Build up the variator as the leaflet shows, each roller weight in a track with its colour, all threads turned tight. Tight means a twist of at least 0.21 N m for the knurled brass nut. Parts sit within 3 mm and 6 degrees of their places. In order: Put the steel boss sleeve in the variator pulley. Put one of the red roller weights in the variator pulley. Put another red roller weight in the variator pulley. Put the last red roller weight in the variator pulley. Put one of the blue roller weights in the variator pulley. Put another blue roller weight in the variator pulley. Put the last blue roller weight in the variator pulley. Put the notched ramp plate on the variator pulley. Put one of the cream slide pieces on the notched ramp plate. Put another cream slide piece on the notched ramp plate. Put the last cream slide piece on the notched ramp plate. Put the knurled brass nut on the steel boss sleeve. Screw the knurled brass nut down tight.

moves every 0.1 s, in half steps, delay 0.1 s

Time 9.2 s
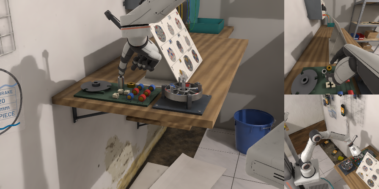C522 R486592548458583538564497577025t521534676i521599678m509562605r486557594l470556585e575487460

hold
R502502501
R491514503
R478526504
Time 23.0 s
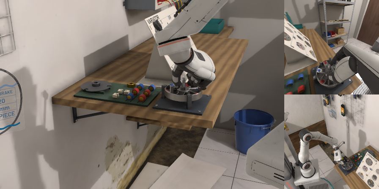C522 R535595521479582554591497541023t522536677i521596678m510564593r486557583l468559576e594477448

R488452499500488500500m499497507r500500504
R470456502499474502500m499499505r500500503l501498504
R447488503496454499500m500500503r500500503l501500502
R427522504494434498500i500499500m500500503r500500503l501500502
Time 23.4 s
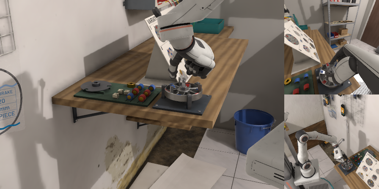C522 R531586521473582551587498550024t521534677i521599678m509560601r486557589l469556582e601475445

R415540505496424499500m500501503r500500503l501500502
R413544504496424499500
R427546504496440499500m500501502
R446542505496460499500m500501502r500500501
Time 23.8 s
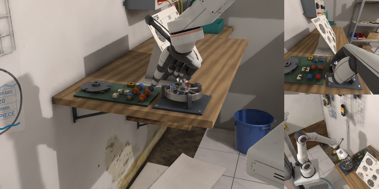C522 R512594521454584528550499587024t521535677i522599678m509561604r486557593l470556585e602475446

R472526503497480501500
R493508500
hold
hold
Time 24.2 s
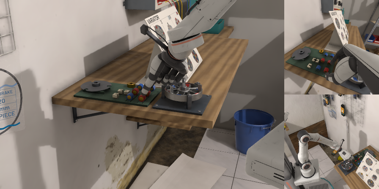C522 R504600521451585517532500595024t521535677i522599678m509561605r486557594l470556585e598476449

R500500500
hold
hold
hold
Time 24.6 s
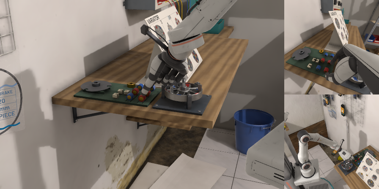C522 R504600521450585517533500595024t521535677i522599678m509561605r486557594l470556585e598476449

R495510504
R488522507502500501500t500503500i500497500
R487526506t500505500i500495500
R489524505t500505500i500495500
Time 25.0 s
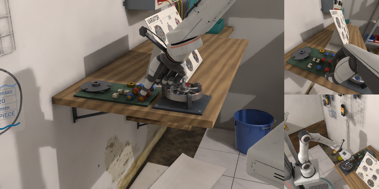C522 R503602521450585517533500595023t522535677i522598678m509561605r486557594l470556585e595477450

R492520504t500505500i500494500
R494518506t500504500i500494500
R497516505t500504500i500494500
Rt499504500i500494500
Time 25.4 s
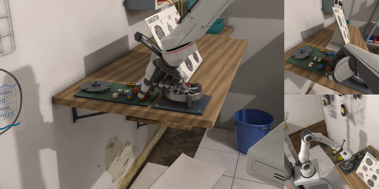C522 R500605522452586519533498594013t522542677i522591678m509561605r486556593l470556585e590478451

Rt499504500i500494500
Rt499505500i500497500
Rt500505500i500500499
Rt500505500
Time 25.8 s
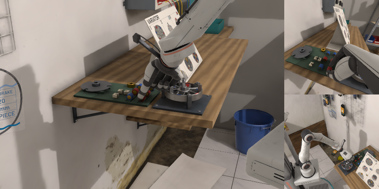C522 R500606522452586519533498594005t521547677i522584679m509561605r486556593l470556585e590478452

Rt500501500i500497500r500501501
Rt500499500i500498501
Rt500498500i500499500r500500501
Rt500497500i500501500r500500501
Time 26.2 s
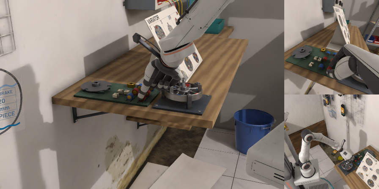C522 R500606522452586519533498594003t521549677i522585679m509562606r486556592l470556584e590478452

Rt500497500i500503500r500501500
Rt500497500i500504500r500501500
R505506503498500506500t500495500i499507500r500501501
Rt500493500i499508500r500501502
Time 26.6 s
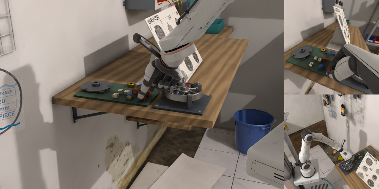C522 R500606522452586518533498594008t521545677i522587679m509562606r486555592l470556584e590478452

Rt500495500r500502502
Ri500503499r500502503
Rr500503503
hold
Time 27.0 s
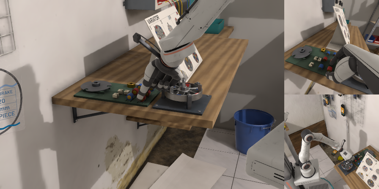C522 R500606522452586518533498594018t521539677i522594678m509562606r486556592l470556585e590478452

Rr500503503l500499500
Rr500503504
Rr500503504
R507506504r500503504
Rl501500500
Rr500503504
R508502506t501497499i500503500
R515494503t500496499i499504500
R523484501t500497500r499503504
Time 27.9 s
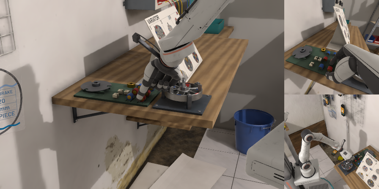C522 R500605522452586518533499594019t521538677i522595678m509562606r486557593l470555585e590478452

R528474497
R524474497
R515482496r500499500
Rr500499499
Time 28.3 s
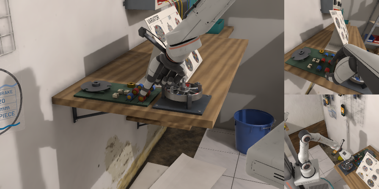C522 R504601521451585518534499594024t521535677i521598678m509562606r485560597l470555585e596476449

R502496501r500499498
R502498501r500499498
Rr500499498
hold
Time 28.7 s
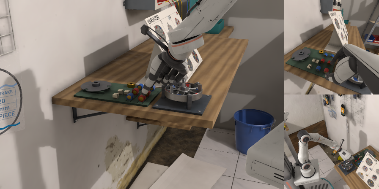C522 R504600521450585518533500594024t521535677i521598678m509562606r486558595l470555585e598476449

Rr500499499
hold
R500500500
R494510501
R488522504t500504500i500498501
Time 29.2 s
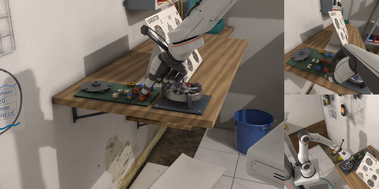C522 R504600521450585518533500594024t521535677i521598678m509562606r486557594l470555585e598476449

R487528506t500506500i500496501
R489524505500502500500t500506500i500495500
R494518501t500505500i500493500
R495518504t500505500i500493500
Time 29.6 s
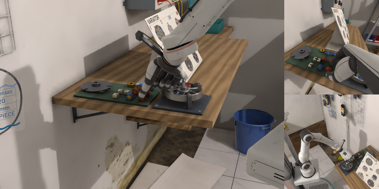C522 R501604522451585519534499594015t521541677i521594678m509561605r486556593l470555585e592478451

R498516503t500505500i500493500
Rt500505500i501492500
Rt500505500i501493500
Rt500505500i500499500
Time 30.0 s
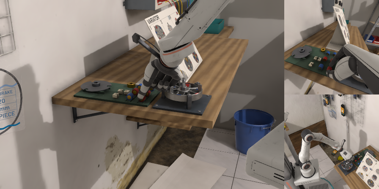C522 R500606522453586519534498594004t521548677i522584679m509561605r486556593l470555585e589479452

Rt500502499i500496499
Rt500505498i501491497m500500498r500501499l500501499
Rt500505498m500500497r500501498l500501498
Rt500502500i500499500m500500499r500500499l500500499
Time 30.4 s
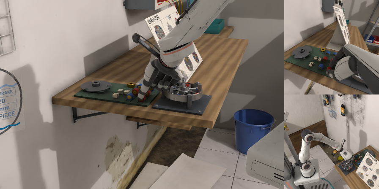C522 R500606522453586519534498594003t521548677i522582678m509562604r485556592l470556584e589479452

R506506502t500500501i499503501m500500502r500500501l500499501
Rt500499500i499504500r500500502
Rt500498500i499504500
Rt500498500i499504500l501500501
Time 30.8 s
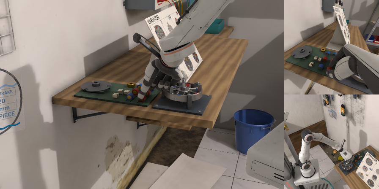C522 R500606522452586518534499594005t521547677i522585679m509562606r485555592l469555584e590478452

Rt500495500i499506500
Rt500492500i499509500r500501502
Ri499506499r501502502l501501501
Rt500497499i500503499r501502502
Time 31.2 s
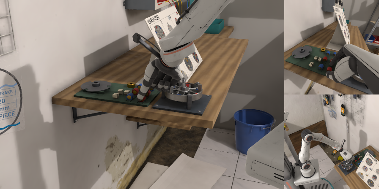C522 R500606522452586518534499594016t521540677i521593679m509562606r485555592l470555584e590478452

Rr501503503
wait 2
Rr500502503
hold
Rr499502503
R508506503l501499500
Rr499503503
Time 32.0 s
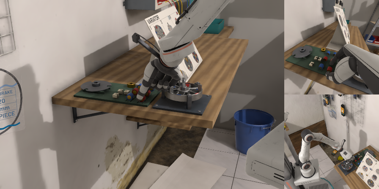C522 R500606522453586518533498594018t521539676i522594678m509562606r486557593l470556585e590478452

R509502504t501496500i500504500r500503503
R515494503
R522484500t500497500
R528474497l500500499
R524472497
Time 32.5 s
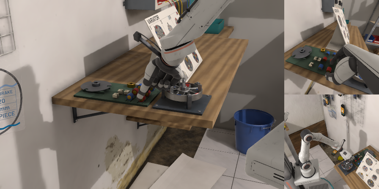C522 R501604521452586518534499594023t522535676i522597678m509562606r486558595l470555585e592478451

R517480497r500499499
R508490498
hold
Rr500499499
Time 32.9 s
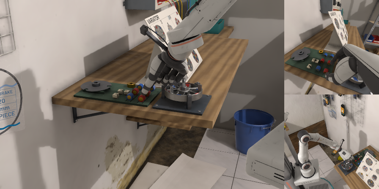C522 R504600521451585518534500594024t521535676i522598678m509562606r486558595l470555584e598476449

Rr500499499
Rr500499499
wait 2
R496512499
R487522501t500502500i500499500
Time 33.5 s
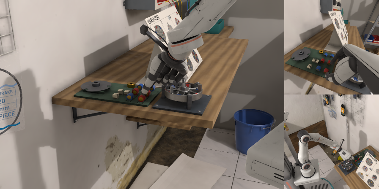C522 R504600521450585518534500594024t521535676i522598678m509562606r486557594l470555584e598476449

R484528502t500504500i500496500l500500501
R487526501
R493520500t500503500i500496500
R494518501t500503500i500496500
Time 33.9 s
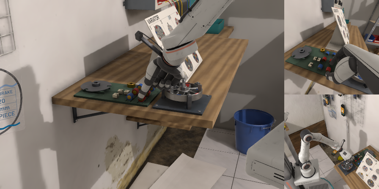C522 R501604521452586518534499594018t522538676i522594678m509562606r486557594l470555584e592478451

Rt500503500i500496500
Rt500503500i500496500
Rt500503500i500496500
Rt500503500i500496500
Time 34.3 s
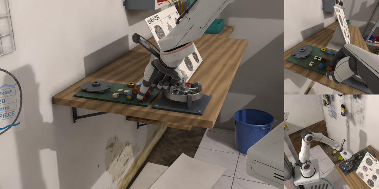C522 R500606521453586518533498594012t522542676i522589678m509562606r486556594l470555584e590478452

Rt500503500i500496500
Rt499503500i500496500
Rt499503500i500495500
Rt500496500i499506500
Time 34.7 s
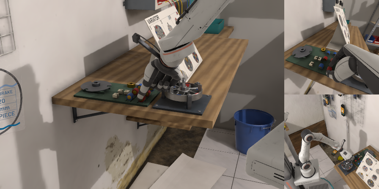C522 R500606521453586518533498594005t521546676i522584678m509562606r486556594l470555584e590478452

Rt500492501i499511500r500501500
Rt500493500i499511500
Ri500505500
Ri500501500
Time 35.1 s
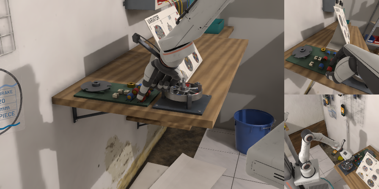C522 R500606521453586518533498594018t521539677i522594678m509562606r486557593l470555584e590478452

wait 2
Rl500501501
Rr501501501
R504506501
hold
R507506500r500501501l501500500
R509502501498502506500t500496500i499504500
R516494498l501499500
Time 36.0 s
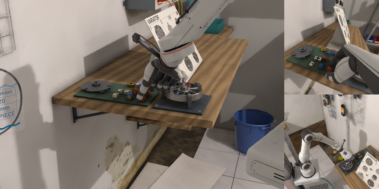C522 R500605521452586518533499594018t521539676i522594678m509562606r486557594l470556585e590478452

R522482496i500503500
R526474493
R521474495l499500499
R516482494r500499499
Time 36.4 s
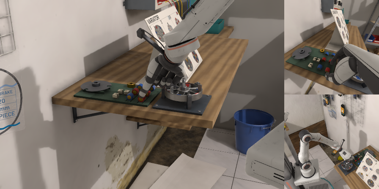C522 R503602521451585518533500594024t521535676i522598678m509562606r486558595l471555585e595477450

R509492497
hold
hold
hold
R493510503499502502500
